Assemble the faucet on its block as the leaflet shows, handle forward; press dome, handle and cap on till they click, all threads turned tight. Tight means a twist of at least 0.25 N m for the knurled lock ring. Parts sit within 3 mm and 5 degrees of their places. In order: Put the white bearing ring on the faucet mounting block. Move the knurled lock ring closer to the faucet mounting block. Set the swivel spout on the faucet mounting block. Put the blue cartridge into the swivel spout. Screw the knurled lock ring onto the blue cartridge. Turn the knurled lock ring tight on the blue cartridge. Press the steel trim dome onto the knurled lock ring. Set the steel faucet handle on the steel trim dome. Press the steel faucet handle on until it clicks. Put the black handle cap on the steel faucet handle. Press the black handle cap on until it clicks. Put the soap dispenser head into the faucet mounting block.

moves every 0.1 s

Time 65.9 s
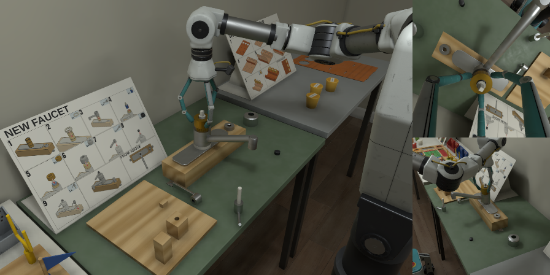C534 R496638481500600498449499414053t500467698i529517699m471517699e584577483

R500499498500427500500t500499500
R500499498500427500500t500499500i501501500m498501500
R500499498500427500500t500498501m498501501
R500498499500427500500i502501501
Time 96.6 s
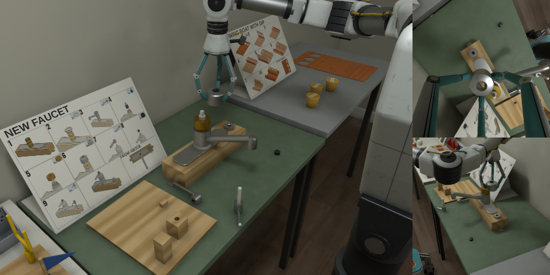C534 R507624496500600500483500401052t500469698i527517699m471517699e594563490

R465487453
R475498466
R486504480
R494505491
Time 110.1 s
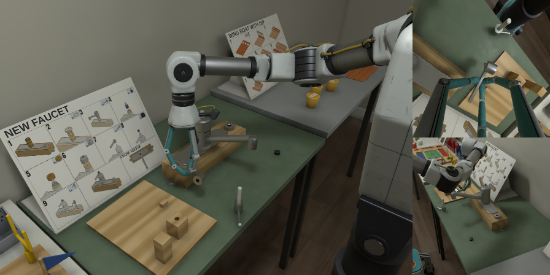C534 R486654437501598480459482410002t500490698i504504697m496505697e572590471

R505483505493479514500
R505483506494479515500
R506484506494479515500
R506484507495479516500i477479486m522479486
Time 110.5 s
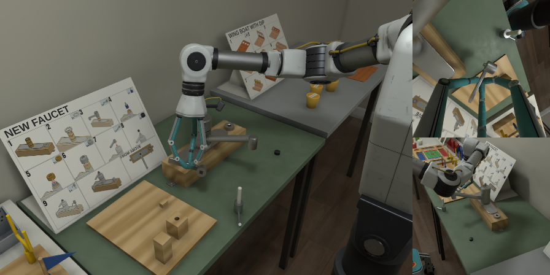C534 R487649439491596472484471406002t500489698i504504697m497504697e580590475

R506484508496480516500
R506485508496480516500
R506485508497480517500
R506485509497480517500i478479486m521478486
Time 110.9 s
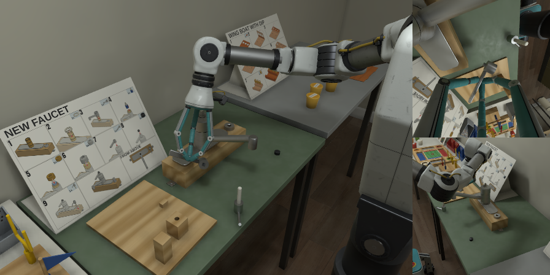C534 R488644441481592465511466407002t500489698i504504697m496504697e589590478

R507486509498481518500
R507486509498481518500
R507486510499481519500
R507487510499482519500i479479487m520478487
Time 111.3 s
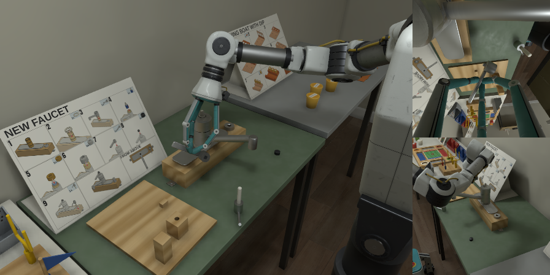C534 R489640444472586458537469412002t500489698i504504697m496504697e598590479

R507487510500482519500
R508488511500483520500
R507488511501483520500
R508488511502483520500
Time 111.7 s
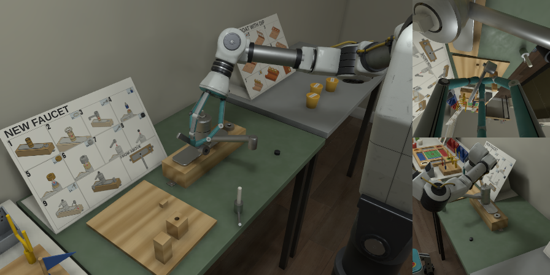C534 R491636447463579451559479422002t500489698i505503697m496504697e606591479

R507488511502484521500m519478487
R508489511502484521500
R508489511503485522500
R508489512503485522500
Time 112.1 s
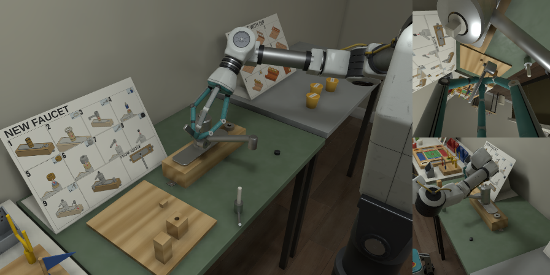C534 R493632451455571445575496434002t500489698i504503697m496504697e613592478

R508490512504486522500i480479487m518478487
R508490511504486522500
R508491512504487523500
R508491512505487523500i481479488m517477488
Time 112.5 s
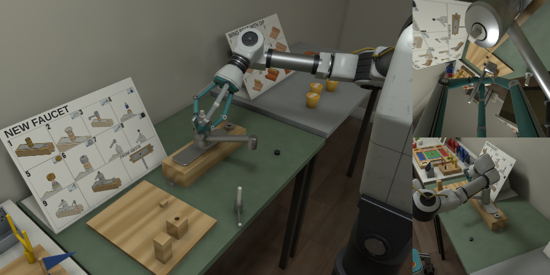C534 R495629455448561440582517446002t500489698i504503697m496504697e618595476

R508491512505488523500
R508491512506489523500
R508492512506489523500
R508492512506490524500
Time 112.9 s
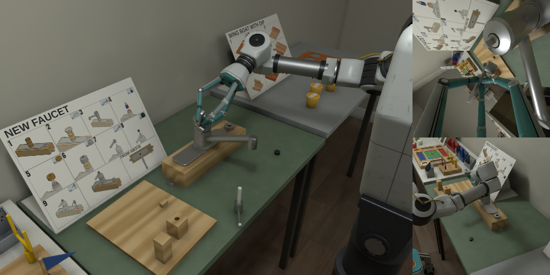C534 R497625459442551436581541458002t500489698i504503697m496503697e622598473

R508493512506490524500
R508493513507491524500t500528488i482478488m516477488
R508493513507492524500
R508494513507493524500
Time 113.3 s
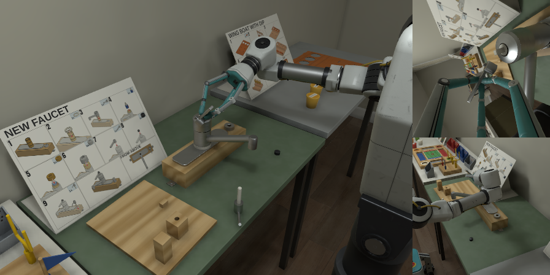C534 R499623463437539433571563470002t500488698i504503697m496503697e624601470

R508494513507493525500
R509495513508494525500
R508495513508494525500
R509496513508495525500i484478488m515477489
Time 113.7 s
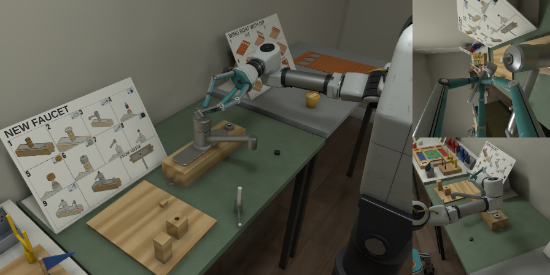C534 R501621468433527431553582480002t500488698i504503697m496503697e624605467

R508497513508496525500
R508499513508497525500
R508502513509497525500
R508504513509498525500
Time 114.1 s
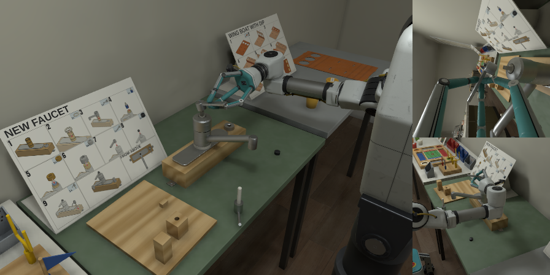C534 R504620472430514430529595490002t500488698i504503697m496503697e621609463

R507508511509499525500
R505511508508500524500
R503513503506500518500i485477489m514477489
R502512501504500511500
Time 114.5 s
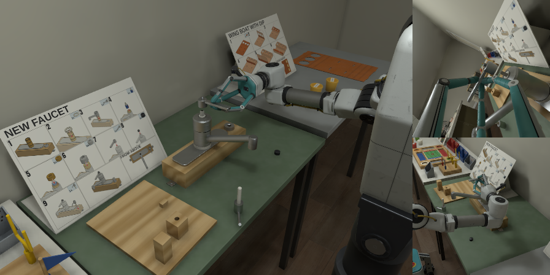C534 R505622476429503430506600497002t500488698i504503697m496503697e617613460

R501508499
hold
R500501498
hold
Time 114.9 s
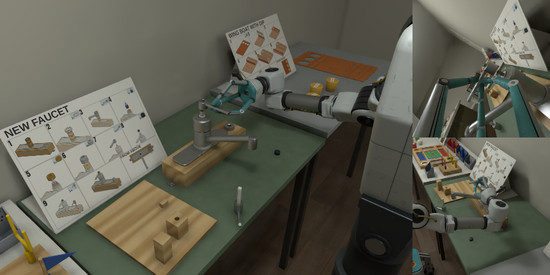C534 R505624476429499430500600500002t500488698i504503697m496503697e616614459

hold
hold
R499501498500501499500
R499503498
R499504497
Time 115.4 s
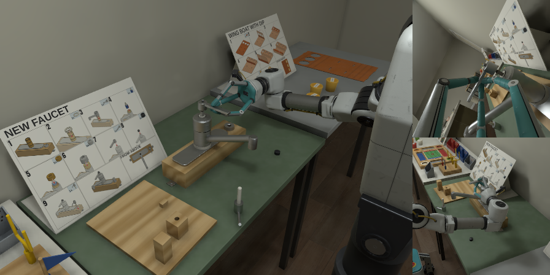C534 R505625476429500430500600500002t500488698i504503697m496503697e616614459

R499503498500501500500
R499501498
R499500498500501500500
hold
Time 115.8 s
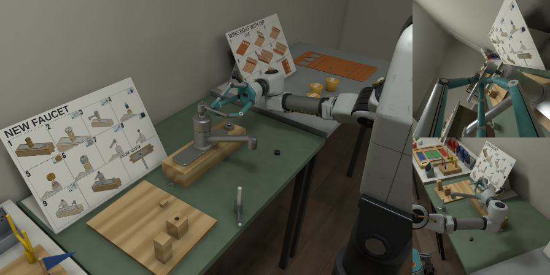C534 R505627476428500431500600499002t500488698i504503697m496503697e616614458

hold
hold
R500499498500501500500
R500500497500502500500i486477489
R501502497
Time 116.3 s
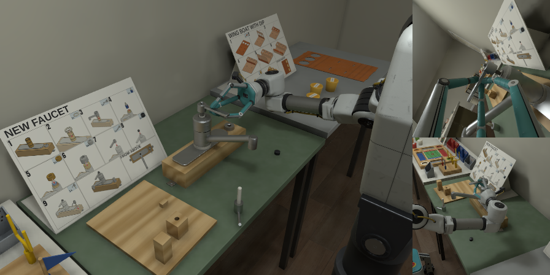C534 R504627476427500431501600499002t500488698i504503697m496503697e616615458

R501504497
R501505498
R500506499
R500505499
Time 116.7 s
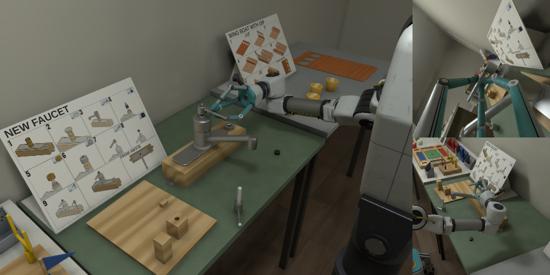C534 R505629475427500432501600499002t500488698i504503697m496503697e617615457

hold
R500501498
hold
hold
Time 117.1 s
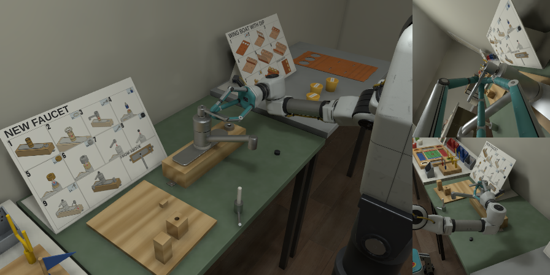C534 R505630476427500432501600499002t500488698i504503697m496503697e616616457

hold
hold
R500499498t500515495i492490496m508490496
R500500498t500499500i500500501m500500501
Ri501500500m499500500
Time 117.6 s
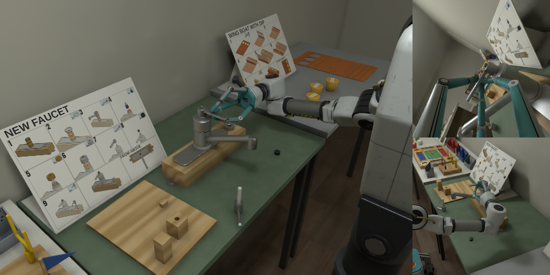C534 R505630475427500432501600499004t500487699i505504698m495504698e616616457

Rt500499499i501500499m499500499
Rt500499500i502500499m498500499
R501499499t500498500i502500500m498500500
Ri502500500
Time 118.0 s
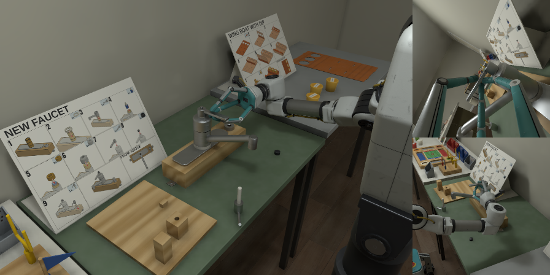C534 R505630475427500432501600499008t500485698i506505697m493505698e616616457

Ri502500500m499500500
Rt500502500
Rt500496500i510504501m490505500
Rt500489501i518508502m482509501
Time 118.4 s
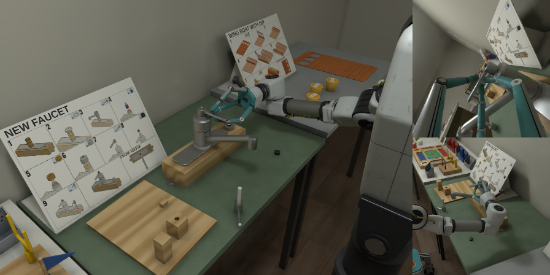C534 R505630476427500432500600499018t500482699i511507697m487508698e616616457

R504498500t500489501i521510502m481510501
R509499504t500493500i520511502m492505501
R513498507500500499500t500497500i516511502m499501501
R516498508501500498500i512510502
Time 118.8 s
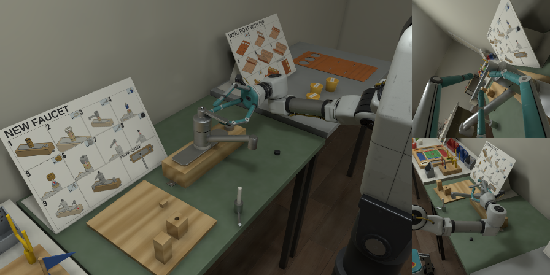C534 R507630477427500432501600500048t500472699i531514699m475515699e617615458

R514495507506500497500
R510490504512500494500i502506501
R504485501518499492500i498503501
R500483499521498490500i492496500
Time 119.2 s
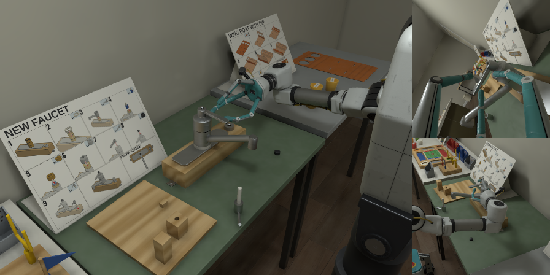C534 R510628479427513433507599512051t500472699i533520700m475515699e623612460

R497483498522498490500i491494499
R496483498523498489500i493495499
R495483498523497489500
R494483498523496489500
